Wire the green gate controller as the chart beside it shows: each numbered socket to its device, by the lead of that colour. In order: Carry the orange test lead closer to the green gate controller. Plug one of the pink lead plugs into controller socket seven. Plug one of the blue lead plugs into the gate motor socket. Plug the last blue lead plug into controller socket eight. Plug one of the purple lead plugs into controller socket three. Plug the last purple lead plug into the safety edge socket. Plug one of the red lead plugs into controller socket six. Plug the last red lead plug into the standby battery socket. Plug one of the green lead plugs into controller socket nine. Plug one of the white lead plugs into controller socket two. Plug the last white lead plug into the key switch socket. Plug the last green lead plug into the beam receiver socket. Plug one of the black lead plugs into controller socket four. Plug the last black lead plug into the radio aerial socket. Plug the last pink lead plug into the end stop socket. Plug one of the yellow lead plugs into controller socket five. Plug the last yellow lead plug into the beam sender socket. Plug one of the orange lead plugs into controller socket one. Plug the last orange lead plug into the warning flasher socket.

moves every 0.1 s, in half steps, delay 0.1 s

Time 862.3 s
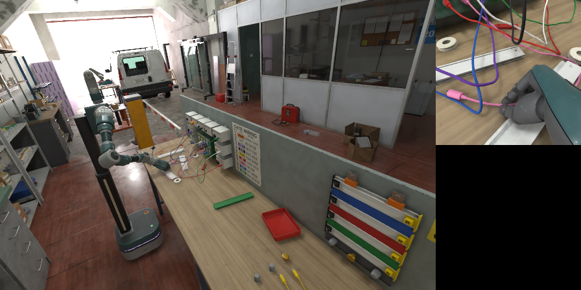C526 R376722625522581555592503460000t515539625i516553626m506544567r490540559l479540554e315647540

R488448466496518487500m500500497
R485440460494530477500m500501498r499501498l500501499e465492484
R485440460495538470500l500501499e453512498
R489444463494542469500r500501499e447528511
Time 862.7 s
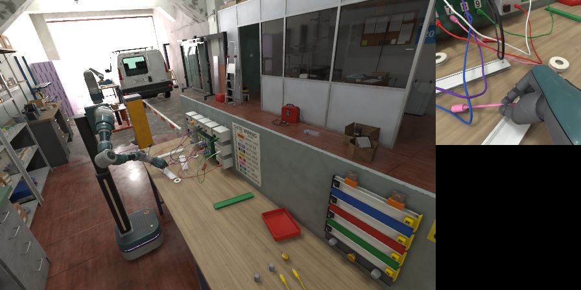C526 R375713618535580550586494449000t515539625i516553626m506544563r490541557l479541552e311644536

R497448458493546471500r500502499e449536519
R506450452493548473500e459534522
R520456442495544481500e476522514
R531462436496540487500e491510508
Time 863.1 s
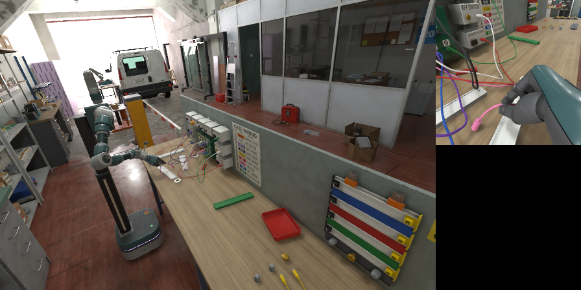C526 R375701608563571531563476426000t516539625i516553626m506545563r490543556l478542551e301650539

R540466430497536494500e504498499
R544470429498534498500e509494496
R546472429500532500500e513492496
R546474429500530500500e515492495
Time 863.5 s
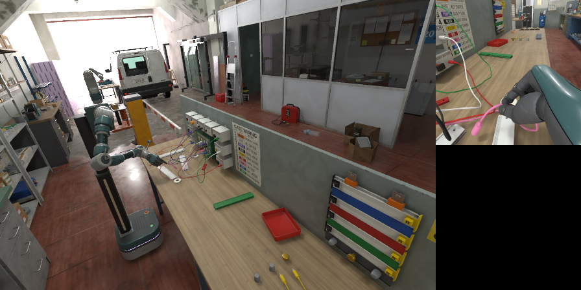C526 R384694593573568511540471413000t516539625i516553626m506545563r490543556l478542551e301650540

R548478428502530502500e515494495
R548486428507530503500e518496499
R552494430511528504500e518496501
R554500429513526506500e519498503
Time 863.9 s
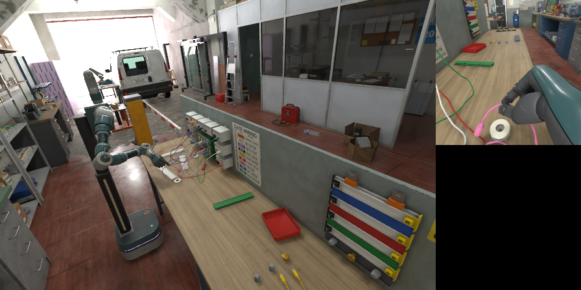C526 R394690577573569497520474406000t515539625i516553626m506545563r490543556l478542551e304649539

R556504429516524507500e521500504
R555508431516524509500e525500506
R557508431518524509500e532500508
R557510431518524509500e535502512
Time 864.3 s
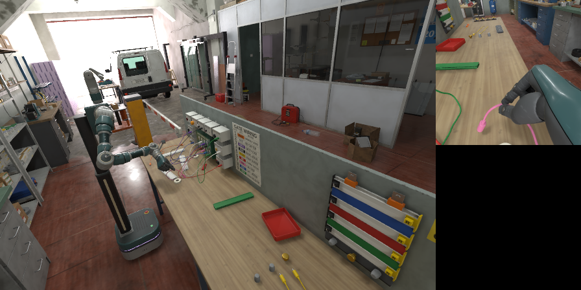C526 R406691562568573492504485401000t515539625i516553626m506545563r490543556l478542551e308649540

R554512429518526509500e539504515
R551520432518526509500e542506521
R538538442516524507500e539514527
R523560457511524504500e532522533
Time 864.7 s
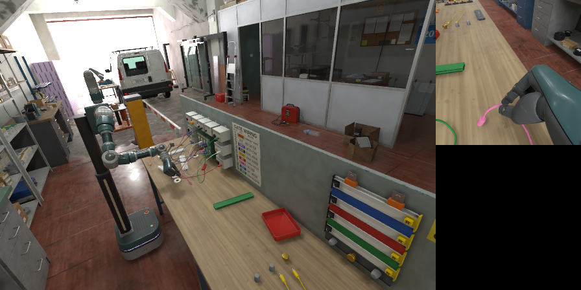C526 R418694547561579490486499401000t515539625i516553626m506545563r490543556l478542551e316650543

R500576478507520503500e519528535
R483582495502514502500e504530536
R473580507500508500500e493530530
R471570509e490526524
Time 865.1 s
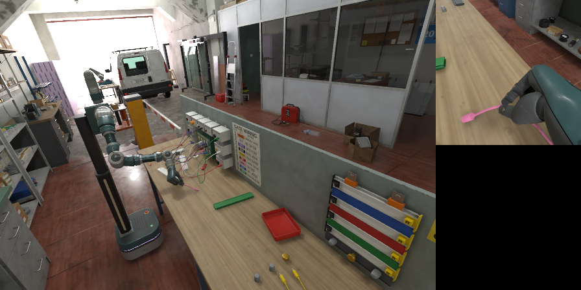C526 R420709540557581487472504404000t515539625i516553626m506545563r490543556l478542551e320655550

R477552508e491518516
R483534505
R489516504
hold
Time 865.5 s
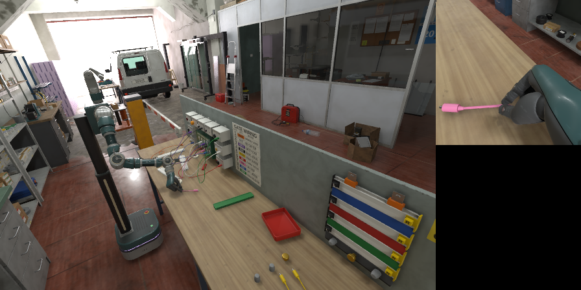C526 R416721542557581486471504404000t515539625i516553626m506545563r490543556l478542551e318659554

hold
R498498500
Rt501517494
Rt501510496i502491497m500500502r500499502l500499501
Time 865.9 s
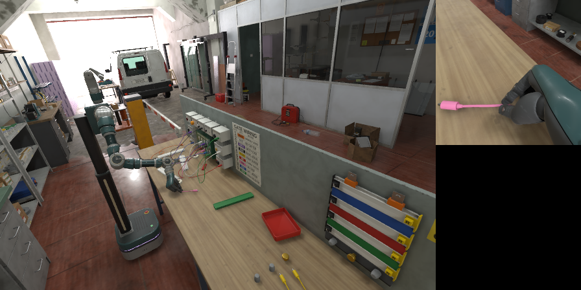C526 R415722542557581486471504404000t515539625i516553626m506545563r490543556l478542551e318660554

Rt500497498i500504499m500499507r500497506l501499503
Rt499489499i498513499m500500508r500498509l501498507
Rt499488499i498516499m500500506r500498507l500499505
Ri498513499m500500505r500500504
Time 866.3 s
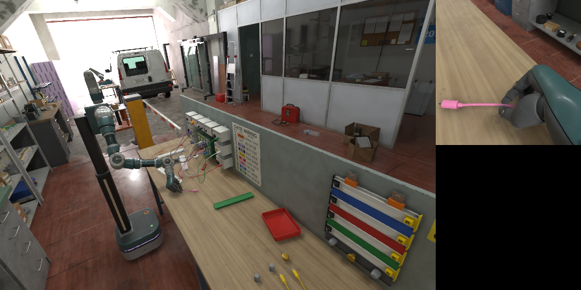C526 R415722542557581486471504404000t515535624i516556625m506544569r490541561l479540554e318660554

Rt500496500i499505500r500500502l500500502
hold
Ri500499501
Rl500500501
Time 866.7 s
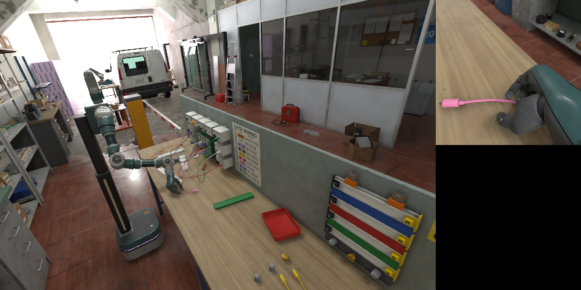C526 R415722542557581486471504404015t515526624i515568625m506544574r490541566l478540559e318660554

R500496500
R512486500500498500500
R529474501500494500500
R551474503500486500500
R567480502500478500500
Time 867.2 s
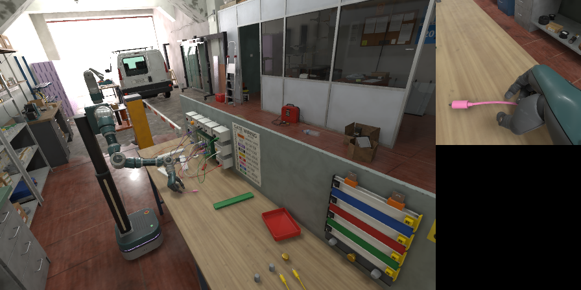C526 R420719542557581488474504404015t515526624i515567626m506544574r490541566l478540559e320659554

R563486503500478500500
R545490502500484498500
R521494502500492498500
hold
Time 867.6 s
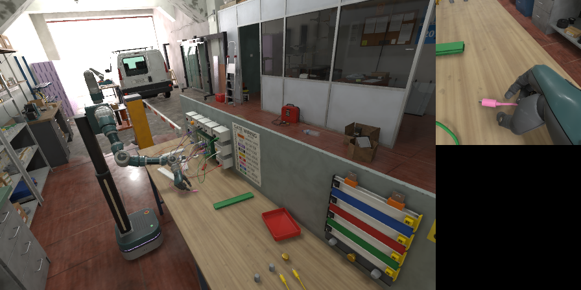C526 R432717543559581495487504401014t515526624i515567626m506544574r490541566l478540559e327657556

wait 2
R498498500
hold
R502498500500496500500t500501500i500497499
R507498495498488500500t501506499i501492498m500500499r500500499l501500499e506488489
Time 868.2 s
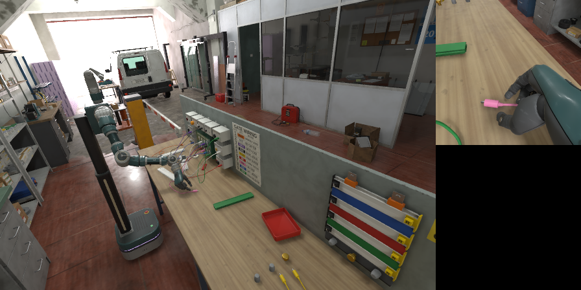C526 R432716543559581496487504401014t515526624i515567626m506544574r490541566l478540559e327656556

R514504489498480500500t500501500i500498500m500500501r500499500l501500500e508484486
R522512488500474500500t500504499i500496499m500500499r500500499e510486490
R521518490500478498500t500499501i500503501m500500501r500500501e512492500
R513522496
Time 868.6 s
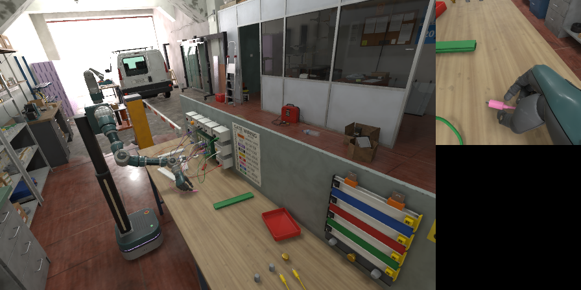C526 R436718541559581502500503400009t515529624i515563625m506544574r490540566l479539559e328654554

R504522501
R499514504500500500500t500499500
R496506501
R496502501i499501500
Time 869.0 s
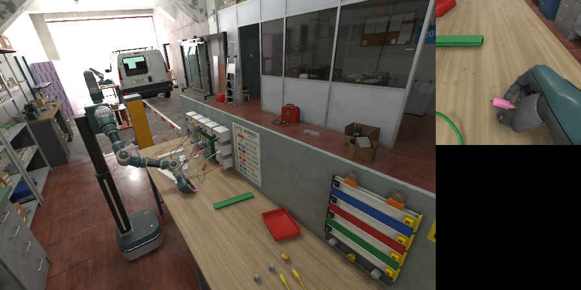C526 R438722541559581505505503400011t515528625i516565626m506544574r490540566l479540559e330655556

hold
hold
hold
Rt500505500i500496500
hold
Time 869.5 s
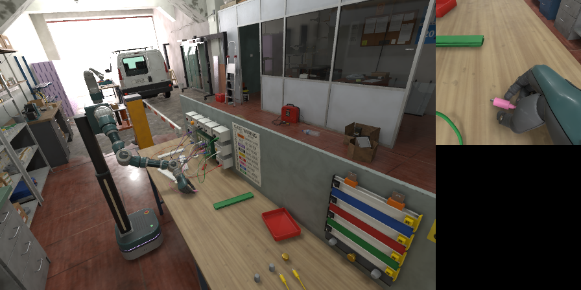C526 R438722541559580505505502400011t515528624i515565625m506544574r490540566l479540559e330655556

Rt500505500i500495500
Rt500505500i500494500
Rt500504500
Rt500502500
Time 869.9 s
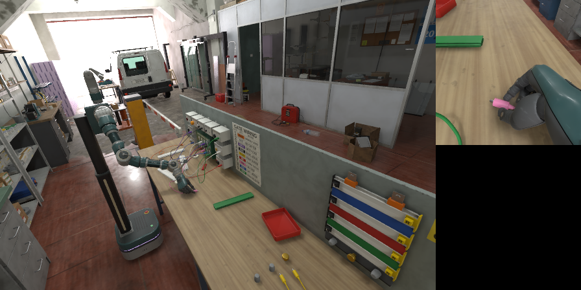C526 R438722540559580505505502400003t515534625i515561626m506544574r490540566l479540559e330655556

Rt500503499i501494498m500500499r500500499
Rt501508497i502490496m500500497r500500497l500500498
Rt501511496i502487495
Ri502489496m500500497r500500497l500500497
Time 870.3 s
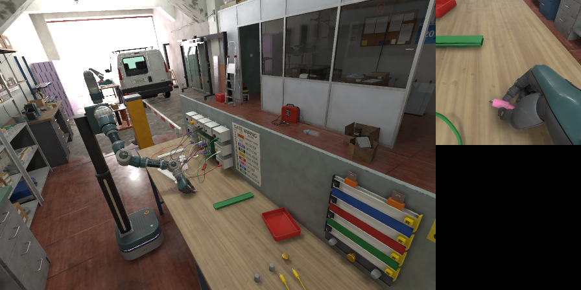C526 R438722540559580505505502400002t516534624i516559625m506544573r490540564l479540558e330655556

Rt500511497m500500497r500500497
Rm500500497r500500497l501501498
Rm500500497r500500497l501501498
hold
Ri501488496m500500497r500501497l500500498
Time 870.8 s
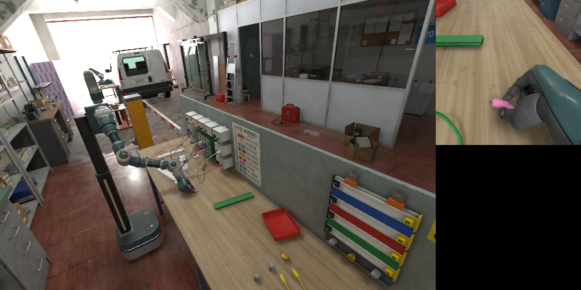C526 R438722541559580505505503400001t516535624i517559625m507544568r490540560l479541555e330655556

Rt500505498i500494498m500500499r500500499l500500499
Rt501500500i501500500m500500501r500500501l500500501
Rt500499500i500501500
Rt500499500i500502500
Rt500498500i500502500
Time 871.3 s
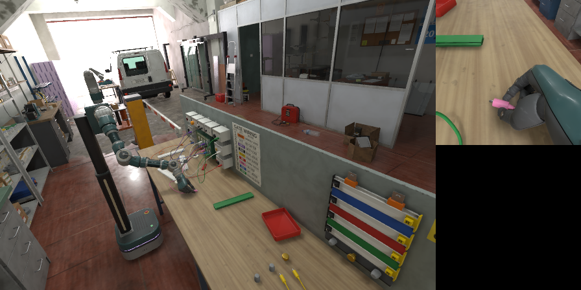C526 R438722541559580505505503400003t516533624i517560626m507544568r490540560l479541554e330655556

Rt500497500i500503500
Rt500495500i500505500
Ri499506500
Rt499496500
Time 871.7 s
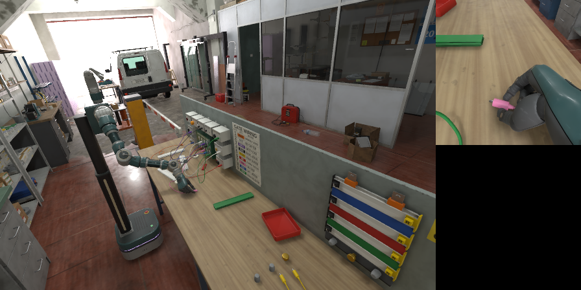C526 R438723541559581505505503400007t516531624i517562625m507544568r490540560l479541555e330655556

Ri499505501
hold
Rt499501500i499503500m500499506r500500506l500498505
R496502499t500507499i500497499m500499505r500500505l500499504
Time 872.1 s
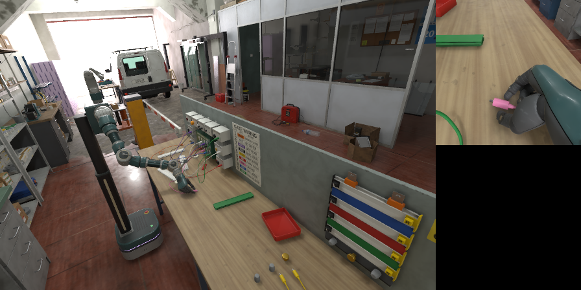C526 R438722541559580505505503400012t516528624i516565625m507544568r490540561l479540555e330655556

Rt500511498i500493498m500500501r499501500l500500501
Rt500511497i500491498m500500497r500500497l501500497
Rr500500497l501501497
Rt500506499i501494499m500500497r500500497l501501498
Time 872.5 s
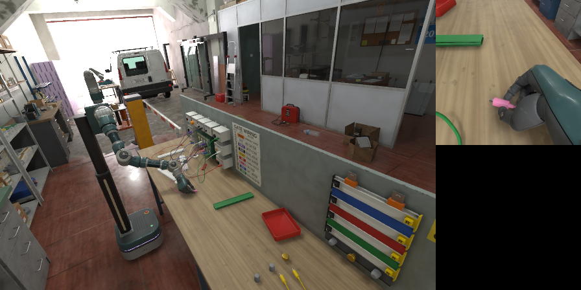C526 R438723540559580505505503400002t516535623i516561624m507543570r490540562l479539556e330655556

Rt500506499m500500497l500500498
Rm500500497r500500497l500500498
R496488503t500512496i501489496m500500497l500500498
R494466503t501514495i502486495m500500497r500501497l500501498
